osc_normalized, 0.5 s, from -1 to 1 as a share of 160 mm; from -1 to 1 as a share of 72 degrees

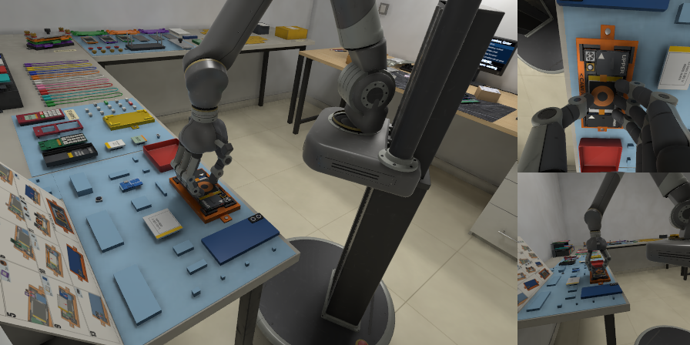R 377 284 50, 0 1 -100, 51 86 1, 33, tips 0 -29 176, 30 27 178, 0 27 177, -30 27 178. Base. Camera 47 863 534, 25 -79 -56, -92 -37 10

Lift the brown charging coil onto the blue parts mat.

[-0.002, 0.002, -0.028, 0.000, 0.000, 0.000, 0.78, 0.000, 0.030, -0.001, 0.000, -0.026, 0.001, 0.000, -0.027, -0.001, 0.000, -0.031, 0.001, 0.000, 0.000, 0.000]
